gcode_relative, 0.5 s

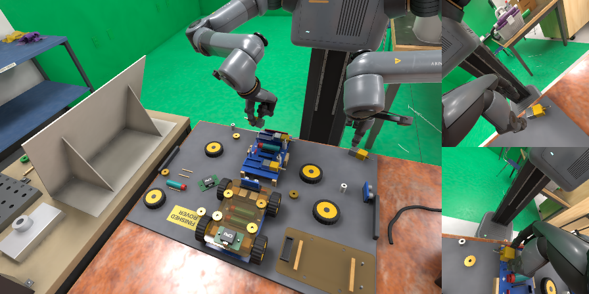R 442 -113 111, 11 -4 -99, -92 37 -12, 8, tips 15 29 123, 25 62 125, 6 45 64, -13 42 57. L 370 168 92, -3 1 -100, 100 3 -3, 27, tips 17 -16 124, 26 -76 125, 6 -44 74, -13 -40 67. Camera 992 161 595, -56 -45 -69, -53 84 -12

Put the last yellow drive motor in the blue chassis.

T1 G91 G1 X-7.3 Y21.5 Z-27.2 A-0.4 B-0.2 C12.7 S0.0
T1 M100 (thumb) 1.5 0.6 0.1
T1 M100 (ring) -0.2 1.4 -1.2
T2 G91 G1 X-3.1 Y0.8 Z-12.4 A-0.1 B0.1 C-0.5 S27.3
